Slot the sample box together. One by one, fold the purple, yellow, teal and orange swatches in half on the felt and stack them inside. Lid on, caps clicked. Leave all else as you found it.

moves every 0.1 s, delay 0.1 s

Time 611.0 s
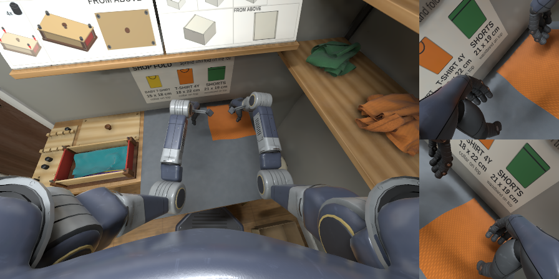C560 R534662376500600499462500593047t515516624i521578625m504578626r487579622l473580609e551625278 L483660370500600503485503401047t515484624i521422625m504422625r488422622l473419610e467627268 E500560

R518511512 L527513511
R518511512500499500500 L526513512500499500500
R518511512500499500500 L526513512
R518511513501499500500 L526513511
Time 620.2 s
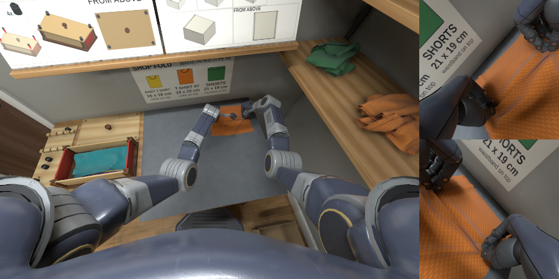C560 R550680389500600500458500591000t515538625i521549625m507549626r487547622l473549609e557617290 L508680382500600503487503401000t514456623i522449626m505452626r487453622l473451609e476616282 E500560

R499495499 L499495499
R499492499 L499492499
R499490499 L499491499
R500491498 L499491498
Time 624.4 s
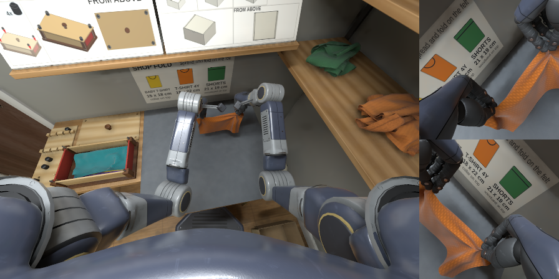C560 R533645368499600500458500591000t515538625i521549625m507549626r487547622l473549609e552627275 L491645361500600500487500401000t514455623i522448626m505452626r487453622l473451609e471626266 E500560

R488498484 L488498484
R489498484 L488498485
R489498485 L489498485
R489498485 L489499485
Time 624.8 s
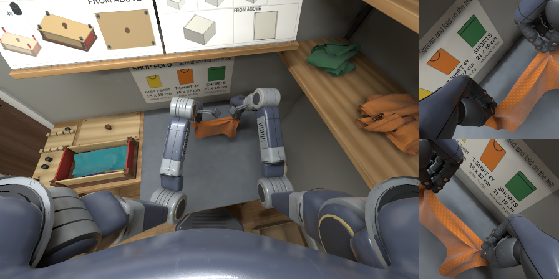C560 R529644361499600500458500591000t515538625i521549625m507549626r487547622l473549609e551629271 L486644355500600500487500401000t514455623i522448626m505452626r487453622l473451609e467629261 E500560

R489499484 L489500485
R489500484 L489500484
R490501485 L489500484
R490501485 L489500484
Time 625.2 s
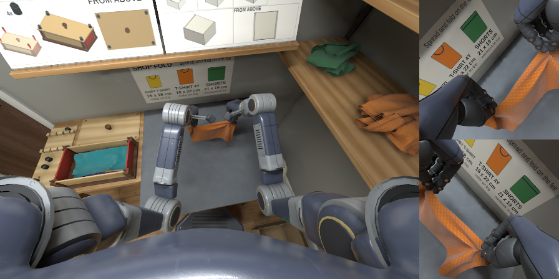C560 R524644355499600500458500591000t515538625i521549625m507549626r487547622l473549609e550630266 L481644348500600500487500401000t514455623i522448626m505452626r487453622l473451609e462631256 E500560

R489501484 L490501484
R489501484 L490502484
R490501484 L490502484
R490501484 L489501485
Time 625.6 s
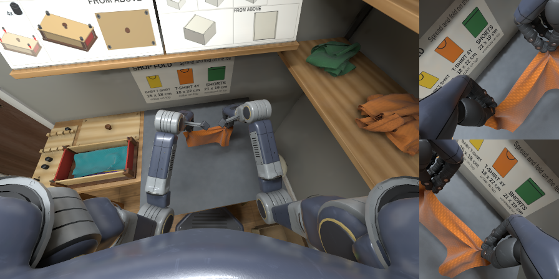C560 R519645349500600500458500591000t515538625i521549625m507549626r487547622l473549609e550632261 L477645342500600500487500401000t514455623i522448626m505452626r487453622l473451609e457633251 E500560

R490502484 L490501485
R490502484 L490502484
R490501484 L490502484
R490501485 L490501484
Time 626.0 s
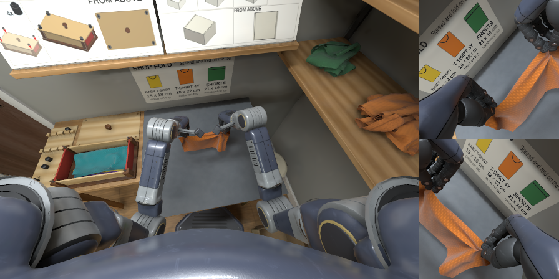C560 R515645342499600500458500591000t515538625i521549625m507549626r487547622l473549609e550633256 L472646335500600500487500401000t514455623i522448626m505452626r487453622l473451609e451634245 E500560

R492501487 L491501487
R494501490 L493501490
R497500494 L496501494
hold
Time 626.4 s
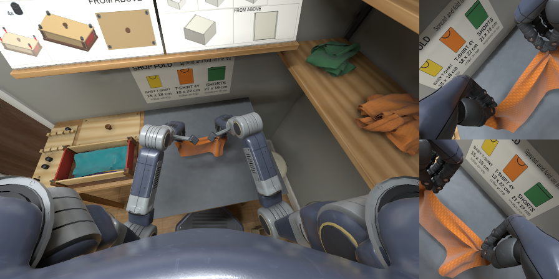C560 R511646337499600500458500591000t515538625i521549625m507549626r487547622l473549609e551633253 L468646330500600500487500401000t514455623i522448626m505452626r487453622l473451609e446634240 E500560

R500500499
hold
hold
L500499499
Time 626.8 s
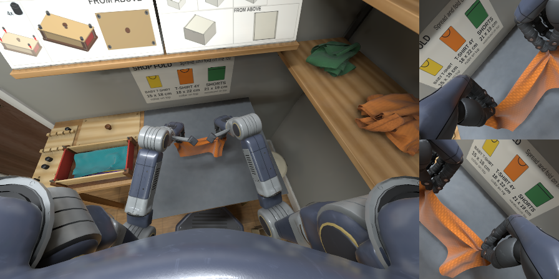C560 R511646336499600500458500591000t515538625i521549625m507549626r487547622l473549609e551633252 L468647330500600500487500401000t514455623i522448626m505452626r487453622l473451609e446634239 E500560

hold
hold
R500502501 L500502501
R500505503 L500505502
